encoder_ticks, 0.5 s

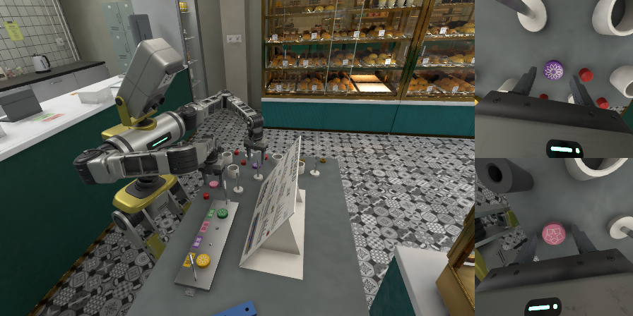R joints 97 -21 -105 98 -85 72 13, 212 157 867, 0 0 -100, 97 25 0, 66. L joints 77 91 -85 123 -94 84 -57, 317 382 893, 0 0 -100, -100 0 0, 66. Torso joints 382. Base. Camera 783 -521 1529, -46 72 -52, 86 51 -6
3155,1806,853,3158,1077,2862,2191,66,2927,3082,1085,3452,981,3001,1395,66,382,0,0,2048

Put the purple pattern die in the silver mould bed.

3150,1804,847,3155,1073,2859,2185,29,2927,3082,1085,3452,981,3001,1395,66,382,0,0,2048
